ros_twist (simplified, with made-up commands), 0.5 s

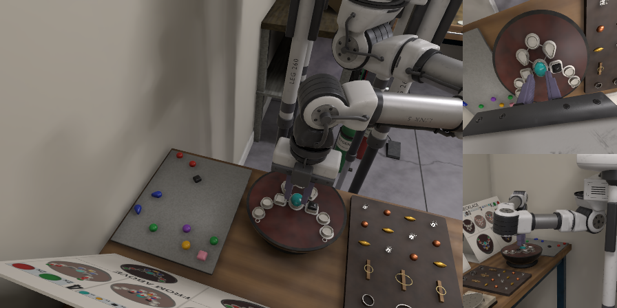R 602 -64 106, 1 0 -100, 4 100 0, 22. Camera 994 -75 590, -67 -22 -71, -32 95 1

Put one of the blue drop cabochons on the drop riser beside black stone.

twist: {linear: {x: 0.021, y: -0.230, z: -0.005}, angular: {x: -0.03, y: -0.07, z: -0.63}}
gripper: {position: 0.027}
